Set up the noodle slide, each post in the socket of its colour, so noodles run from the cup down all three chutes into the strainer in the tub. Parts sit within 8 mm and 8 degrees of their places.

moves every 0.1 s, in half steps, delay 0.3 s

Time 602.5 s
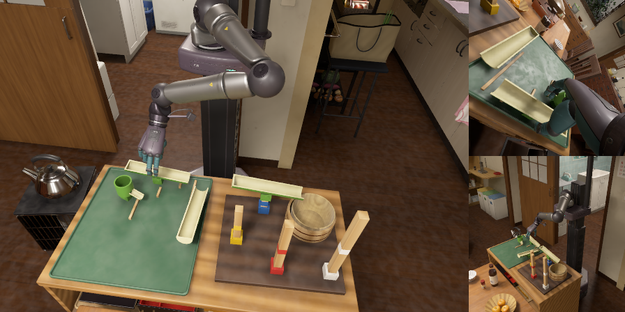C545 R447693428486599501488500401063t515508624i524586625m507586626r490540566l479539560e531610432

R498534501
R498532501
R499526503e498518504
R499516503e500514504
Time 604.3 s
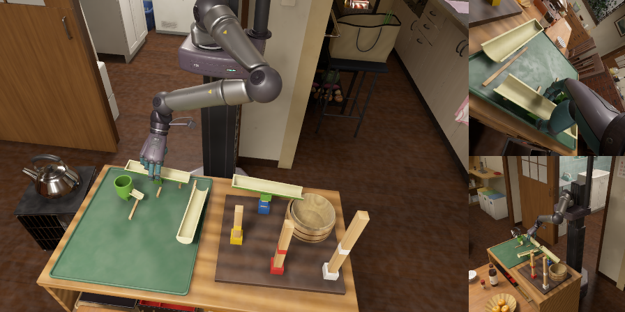C545 R447701428486599501488500401046t515515624i524576625m507576626r490540566l479539560e530614432

Rt501520497i499493499m499492497r500501498l500500498
Rt502532492i499488497m499486496r500500497
R498488501t503532491i498486497m499485495l501500497
R498468501t502531491i498483496m500482494r500500497
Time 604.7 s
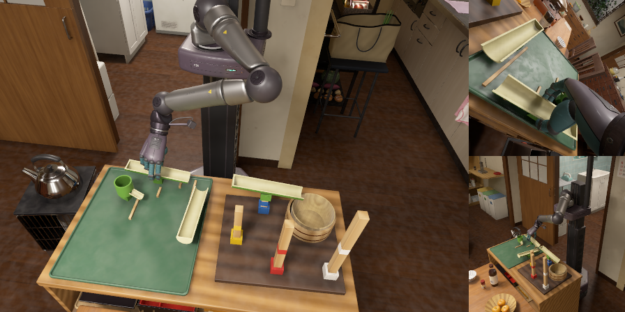C545 R447701428486599501488500401043t515515625i524573625m507573625r490540566l479539560e530614432

R506442494502496499500r500500497l501501497e512464500
R516420485501490497500e524448501
R534408471502478496500r500500497l500500498e536440508
R554404454504464495500t502531491l500500498
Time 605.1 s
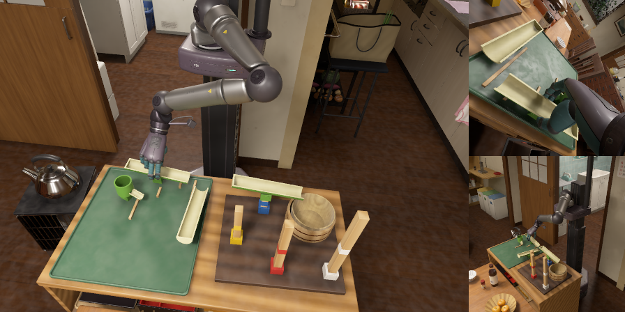C545 R447700428486599502488500401039t516519624i523573625m506573625r490540563l479539557e530613432

R568408442506452494500r500501497l500500498
R575414435507442493500e539446520
R578422433507438493500r499501498l500501498
R580426432510436494500
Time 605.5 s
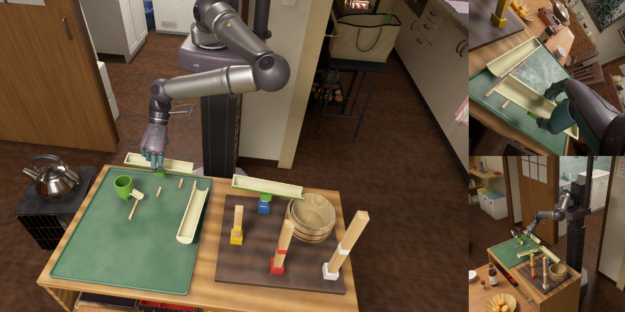C545 R452686424487599501499501400039t515519624i523573625m507573625r491540559l479540554e535604433

R582432431510436494500
R582434428510436496500m499483495r500501499l500501499e525466520
R584438427510436496500e521476518
R586440426511436498500e521482518
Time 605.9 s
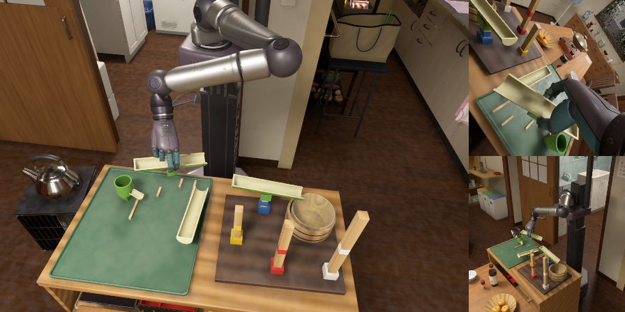C545 R465673412490599502532505406039t515519624i523573625m507573625r490541557l479541552e541595436

R589444424511434498500e512482511
R589450424512434500500e511482510
R591454423510436501500e506488506
R592458422511436502500
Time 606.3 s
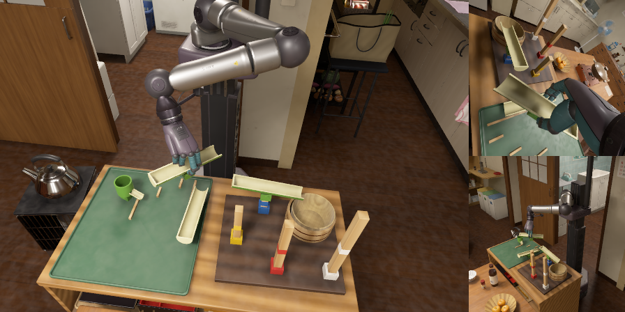C545 R480662400491599505565510424039t515519624i523573625m507573626r490542556l478542551e545590440

R594464421509438504500
R593468419509440504500
R591474423507448503500
R584482427504458502500e480502484
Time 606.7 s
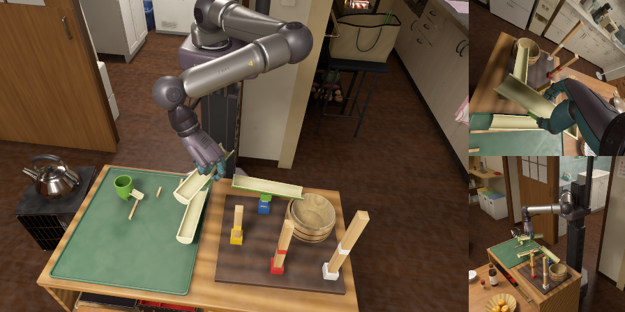C545 R495654387487599508588515455039t515519624i523573625m507573626r490542556l478542551e547588441

R573492439501470502500e484510486
R559506451500482500500
R541522467
R521534482499496498500
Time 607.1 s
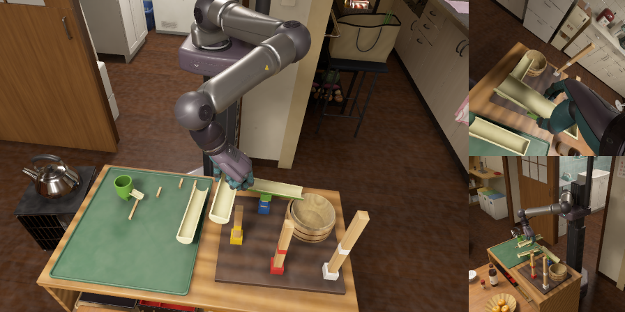C545 R510650373483598508597519485039t515519624i523573625m507573626r490542556l478542551e544587439

R510532494
hold
R499508503
hold
